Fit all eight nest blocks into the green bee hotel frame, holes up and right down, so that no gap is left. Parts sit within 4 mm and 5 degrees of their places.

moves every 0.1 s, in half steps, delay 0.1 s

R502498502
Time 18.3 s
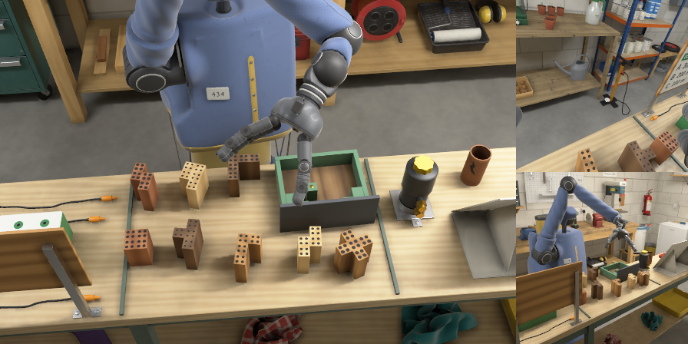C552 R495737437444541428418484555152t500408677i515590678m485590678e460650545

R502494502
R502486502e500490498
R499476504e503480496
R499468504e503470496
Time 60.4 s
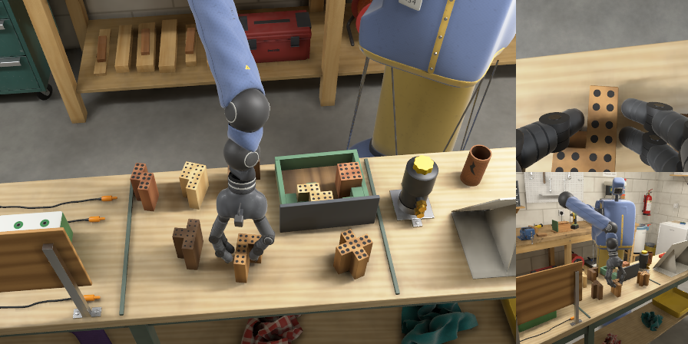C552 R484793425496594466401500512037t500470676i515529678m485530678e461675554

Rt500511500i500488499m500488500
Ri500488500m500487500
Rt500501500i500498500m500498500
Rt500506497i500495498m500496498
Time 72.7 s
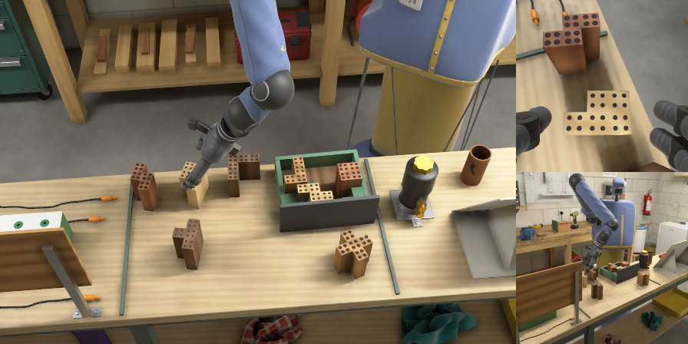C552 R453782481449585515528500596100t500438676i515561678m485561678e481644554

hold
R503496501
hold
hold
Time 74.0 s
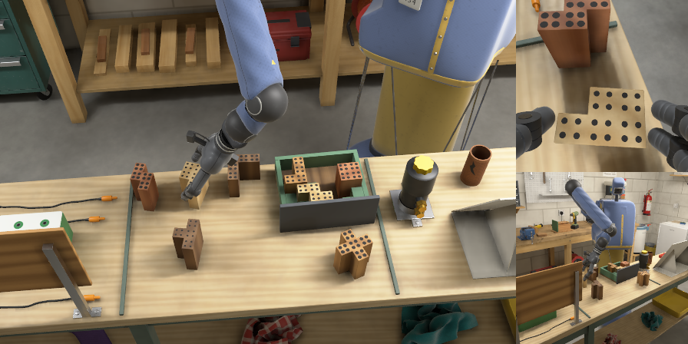C552 R453794481449585514526500596091t500444676i515557678m485558678e475654551

Rt500497500i500500501m500499500
Rt500501500i500496500m500497500
Rm500497500
Rt500510500i500489500m500489500
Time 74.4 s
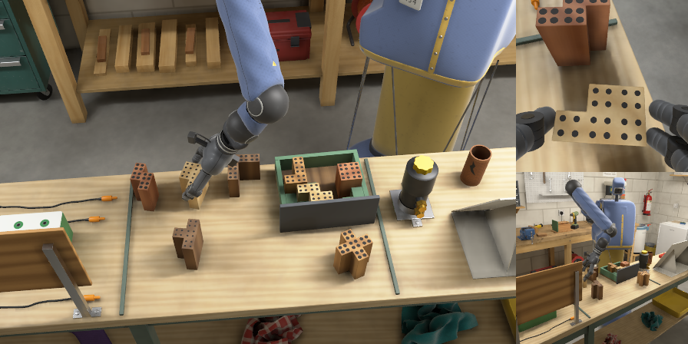C552 R453794481449585514526500596090t500443677i515555678m485556678e475654551

Rt500506500i500496500m500495500
Rt500509499i500493499m500494499
Rt500515498i500489499m500490499
R503494501t500521497i500484498m500484498
R503488501i500484498
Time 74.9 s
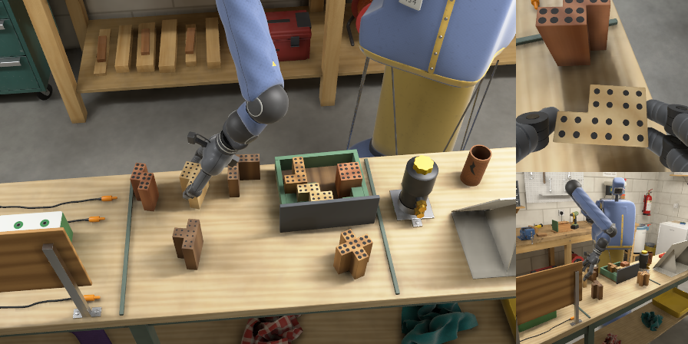C552 R453794481449585514526500596078t500449676i515550678m485550678e475654552

R503482501t500524496i500480497m500481497
R503470501
R503464501m500481498
R504474502m500482498
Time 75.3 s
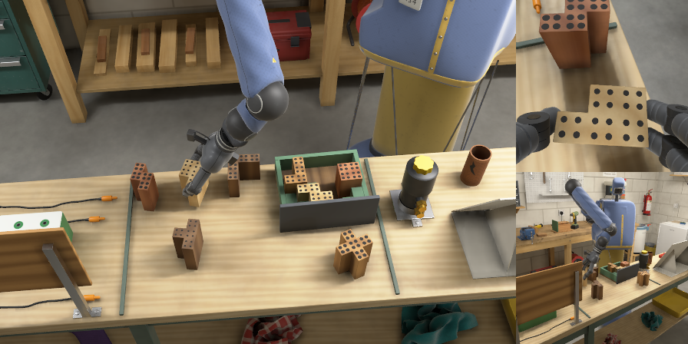C552 R453790480449585514526500596077t500450676i515549678m485549678e475651553

hold
R503496501
hold
R503492501
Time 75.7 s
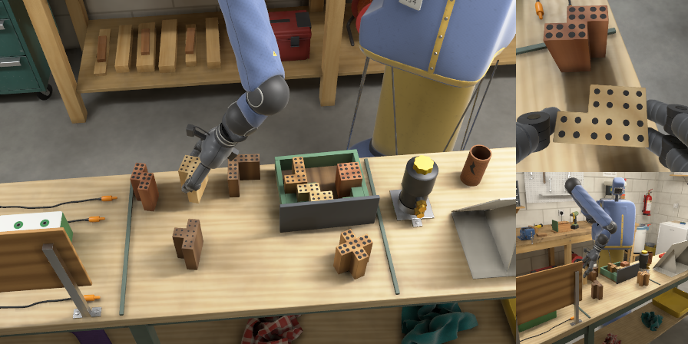C552 R453788481449585514526500596077t500450676i515549678m485549678e475651554

R506474501
R510450501498502501500
R527426504500510500500
R547410505501518502500e537460497
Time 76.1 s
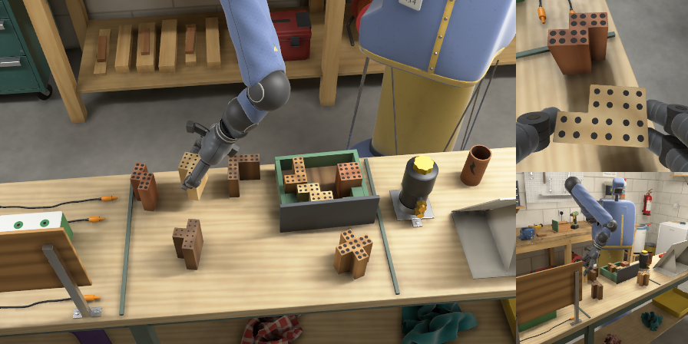C552 R454781481449585514528501596077t500450676i515549678m485549678e477646556

R575424505501528502500e552464478
R601444508500536500500e578458458
R614470509502540499500e601454446
R620480512503544501500e612456441
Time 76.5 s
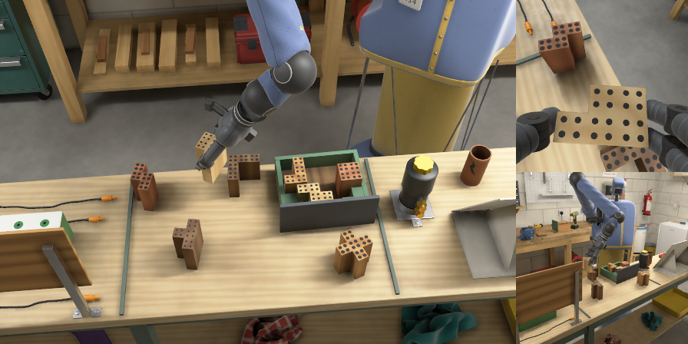C552 R472767483453585525549501587077t500450676i515549678m485549678e494635550

R619488513503544501500e593476448
R616490512502544499500e578484458
R617492514501544497500e567490463
R617490514502544499500e561490469
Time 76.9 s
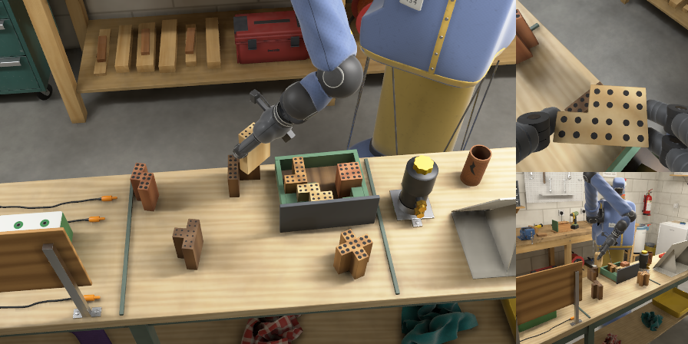C552 R497765486463585539574501567077t500450676i515549678m485549678e512629542

R619490513502546499500e550496474
R619490513502546499500e525506479
R617490514502544499500e520502487
R617492514501544497500e512504490
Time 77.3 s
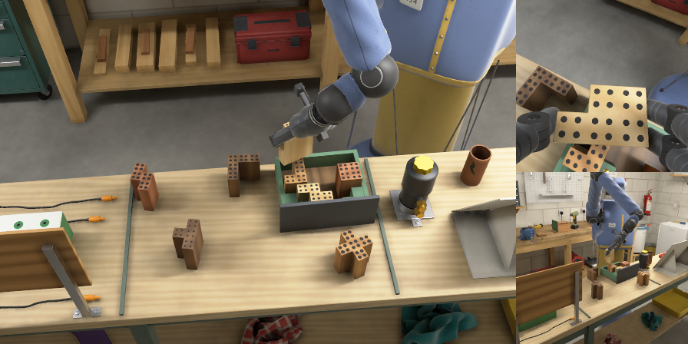C552 R523763489478584549592502539077t500450676i515549678m485549678e520627539

R613500515501542497500e483520489
R600510513501538497500
R560526508502524499500
R526536502502512499500
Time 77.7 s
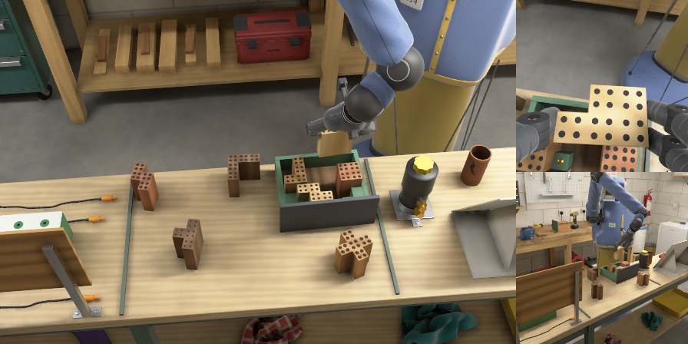C552 R545764492492584553599502512077t500450676i515549678m485549678e516632536

R510524501501504497500
R506506501
hold
hold
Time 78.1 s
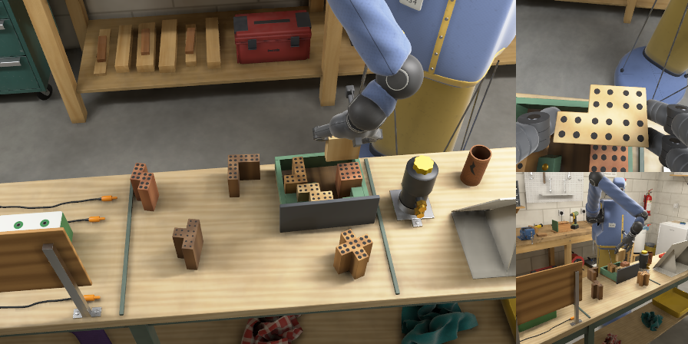C552 R546769492494584554600501509077t500450676i515549678m485549678e513635535

R502502503
R503508505499502498500
R502516503
R501526502
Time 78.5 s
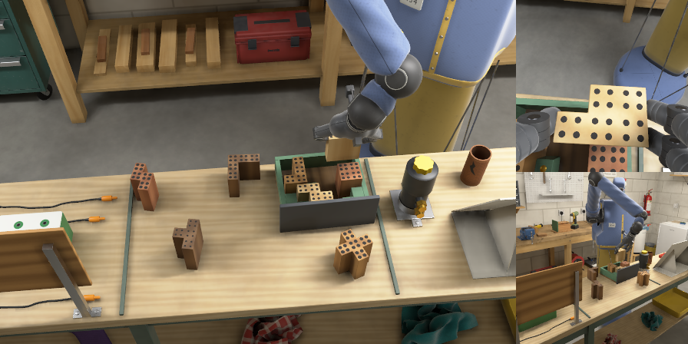C552 R547770493495585553600500509077t500450676i515549678m485549678e510637535

R503538501
R504544499e493532478
R504542499e496530479
R504540502e492530481
